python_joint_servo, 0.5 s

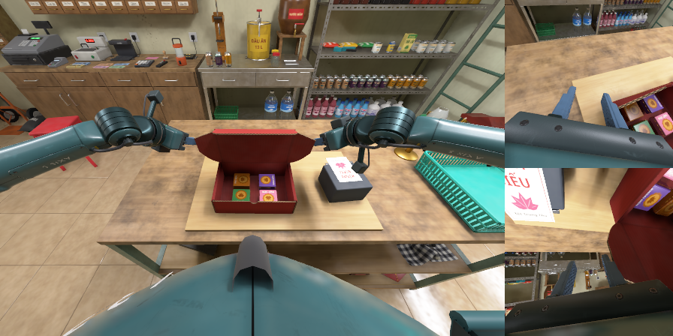R joints 91 63 -98 116 -125 44 41, 547 -209 189, 69 29 -66, -45 89 -7, 47. L joints 70 61 -73 115 -127 50 32, 553 199 190, 70 -32 -64, -47 -88 -7, 48. Torso joints 406. Base. Head 0 46. Camera 110 0 515, 69 0 -72, 0 -100 0
right.servo_j([1.596, 1.097, -1.716, 2.024, -2.186, 0.767, 0.711])
right.gripper.move(0.047)
left.servo_j([1.217, 1.063, -1.274, 2.008, -2.216, 0.876, 0.561])
left.gripper.move(0.048)
torso.move(0.406)
base.move(0.000, 0.000, 0.000)
head.move(0.002, 0.804)

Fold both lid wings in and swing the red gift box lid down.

right.servo_j([1.548, 1.040, -1.688, 2.186, -2.479, 1.102, 1.260])
right.gripper.move(0.048)
left.servo_j([1.172, 1.006, -1.270, 2.170, -2.533, 1.185, 1.078])
